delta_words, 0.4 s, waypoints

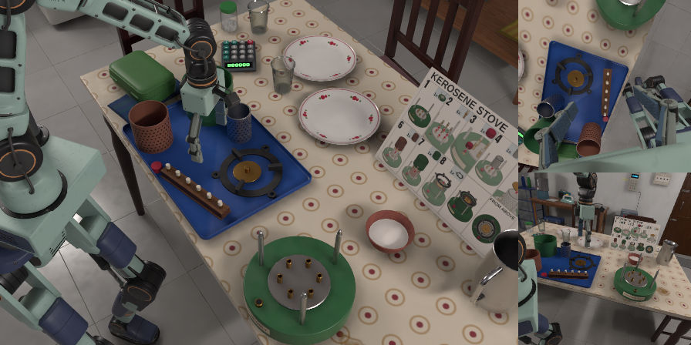R -134 937 905, 0 100 0, -38 0 -93, 119. Base. Camera 1958, -1 76 65, 100 2 0

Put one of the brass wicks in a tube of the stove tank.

R right 8 down 101 near 19 tipright 1 close 61 B500500500
